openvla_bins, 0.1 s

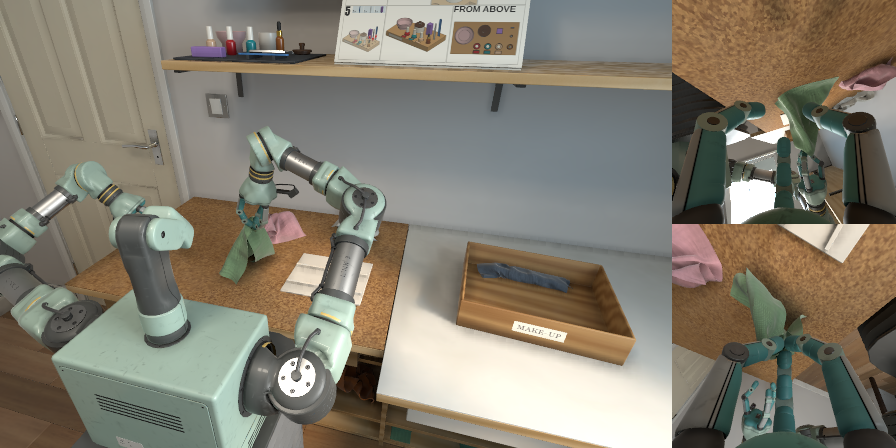R -223 -3 1013, -24 76 61, -36 51 -78, 2, tips 0 -8 145, 8 4 146, -7 5 145. L -501 29 1067, 68 64 35, -6 -43 90, 50, tips 0 33 147, 28 -16 146, -29 -17 147. Base. Camera 666, 1 -88 -47

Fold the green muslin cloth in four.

127 114 121 131 130 135 2 128 128 128 128 128 128 128 128 128 126 125 127 130 135 119 89 128 128 128 128 128 128 128 128 128 128 128 128
